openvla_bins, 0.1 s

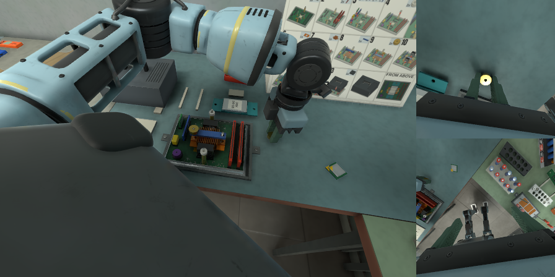R 306 71 51, 0 59 81, 73 55 -40, 110. L 180 -12 483, -1 59 81, 5 81 -59, 23. Base. Head 43 54. Camera 399, 0 -59 -81

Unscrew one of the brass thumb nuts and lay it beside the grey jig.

128 128 128 128 128 128 255 128 128 128 128 128 128 76 128 128 128 128 128
